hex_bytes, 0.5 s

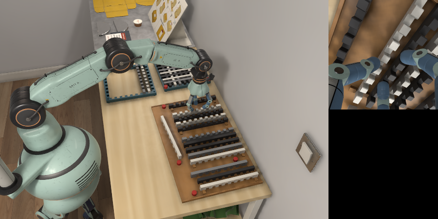R 149 1013 1008, 0 100 0, 26 0 -97, 38, tips 0 -13 147, 29 17 147, -29 17 147. Base. Camera 1073, 0 72 69, 100 0 0

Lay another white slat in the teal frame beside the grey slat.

80B8068468077F4805BC8800800800800800800800800800800800800
